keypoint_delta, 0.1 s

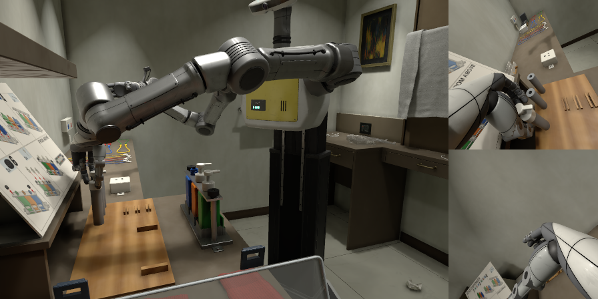R -445 -15 1214, -1 3 -100, -100 9 1, 104, tips 9 -10 133, 25 112 135, 7 113 135, -11 113 131. L -345 229 747, 0 100 0, 69 0 -72, 44, tips 14 -20 134, 26 -81 136, 7 -81 135, -11 -43 71. Base. Camera 361, 0 20 98, 100 1 0

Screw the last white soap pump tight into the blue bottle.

R500500500500500500500500500 L501499500t500500500i500501500m500499500r500500500 B500500500
